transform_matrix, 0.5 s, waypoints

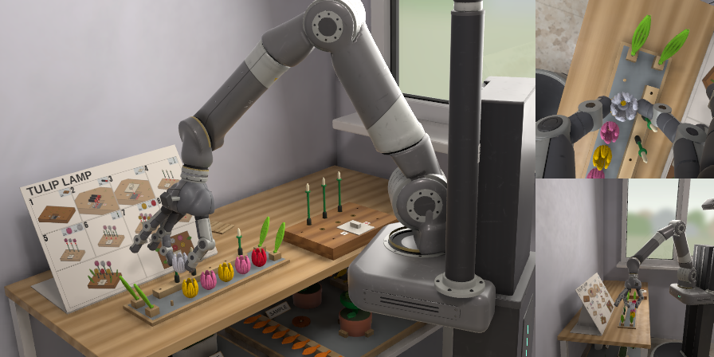R 549 158 910, 9 30 -95, 99 -11 6, 29, tips 0 -28 176, 30 108 169, 0 24 178, -30 108 169. Base. Camera -342 1381 1608, 45 -83 -33, -89 -46 -6
matrix: 0.081 0.992 0.095 0.549 0.947 -0.107 0.304 0.158 0.312 0.065 -0.948 0.910; gripper: 0.029; thumb: 0.000 -0.028 0.176; index: 0.030 0.108 0.169; middle: 0.000 0.024 0.178; ring: -0.030 0.108 0.169
base: 0.000 0.000 0.000

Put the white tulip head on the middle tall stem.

matrix: 0.083 0.993 0.088 0.518 0.947 -0.106 0.305 0.042 0.312 0.058 -0.948 0.933; gripper: 0.015; thumb: 0.000 -0.020 0.173; index: 0.030 0.098 0.175; middle: 0.000 0.012 0.174; ring: -0.030 0.097 0.176
